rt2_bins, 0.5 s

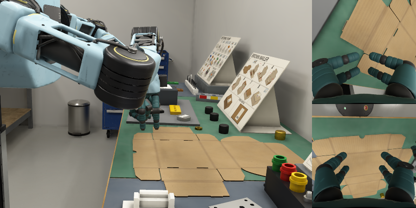R 380 -16 109, 9 14 -99, 3 99 14, 76, tips 19 -46 131, 19 46 131, -19 46 131, -19 -46 131. L 393 188 40, 35 -23 -91, 46 -80 38, 17, tips 19 17 109, 19 -16 109, -19 -16 109, -19 16 109. Base. Camera 315 -925 357, 9 97 -22, 100 -8 4

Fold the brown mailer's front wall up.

0 132 124 120 107 110 130 81 128 128 128 128 128 128 128 128 128 128 128 128 128 128 128 128 128 128 216 128 128 128 128 128 128 128 128 128 128 128 128 128 128 128
